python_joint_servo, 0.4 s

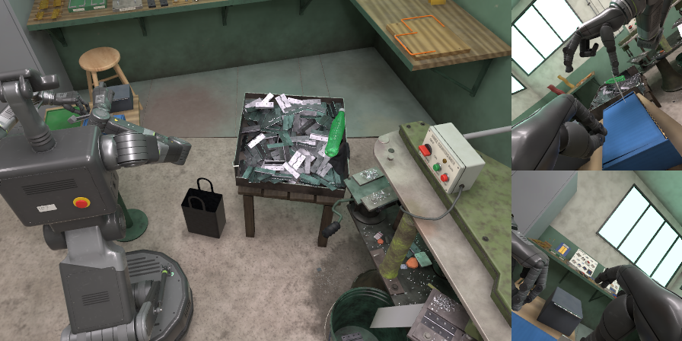R joints 42 23 -55 126 -24 -85 58, 511 -67 1005, 70 -1 -71, 71 -2 70, 96, tips 17 -16 121, 23 98 126, 6 98 125, -10 41 66, -21 39 59. L joints 65 26 -57 62 120 -67 -74, 559 41 916, 0 -48 -88, 0 88 -48, 0, tips 15 -42 123, 23 -48 125, 6 -49 124, -10 -43 56, -22 -42 51. Torso joints 279. Base. Camera -900 -457 2017, 66 -11 -74, -19 -98 -2
right.servo_j([0.738, 0.403, -0.966, 2.207, -0.410, -1.491, 1.015])
right.gripper.move(0.096)
right.move_thumb(0.017, -0.016, 0.121)
right.move_index(0.023, 0.098, 0.126)
right.move_middle(0.006, 0.098, 0.125)
right.move_ring(-0.010, 0.041, 0.066)
right.move_little(-0.021, 0.039, 0.059)
left.servo_j([1.138, 0.448, -1.000, 1.078, 2.095, -1.175, -1.288])
left.gripper.move(0.000)
left.move_thumb(0.015, -0.042, 0.123)
left.move_index(0.023, -0.048, 0.125)
left.move_middle(0.006, -0.049, 0.124)
left.move_ring(-0.010, -0.043, 0.056)
left.move_little(-0.022, -0.042, 0.051)
torso.move(0.279)
base.move(0.000, 0.000, 0.000)

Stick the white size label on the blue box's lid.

right.servo_j([0.830, 0.187, -1.016, 1.923, -0.524, -1.546, 1.058])
right.gripper.move(0.092)
right.move_thumb(0.015, -0.009, 0.124)
right.move_ring(-0.010, 0.040, 0.065)
left.servo_j([1.105, 0.443, -0.935, 0.991, 2.190, -1.276, -1.426])
left.move_thumb(0.017, -0.053, 0.119)
left.move_index(0.022, -0.044, 0.122)
left.move_middle(0.006, -0.045, 0.122)
left.move_ring(-0.010, -0.044, 0.056)
